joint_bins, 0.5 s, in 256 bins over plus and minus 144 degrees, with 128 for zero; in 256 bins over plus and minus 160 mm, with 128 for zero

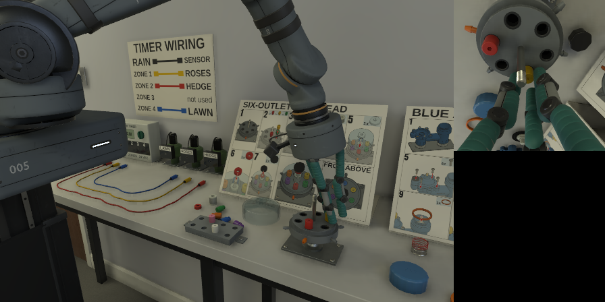R joints 4 -63 53 94 -27 24 12, 491 374 83, 22 13 -97, -85 51 -13, 17. Torso joints 825. Base. Camera 614 -211 388, -52 81 -28, 85 53 -4

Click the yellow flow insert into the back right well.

128 127 126 129 127 129 129 20 128 128 128 128
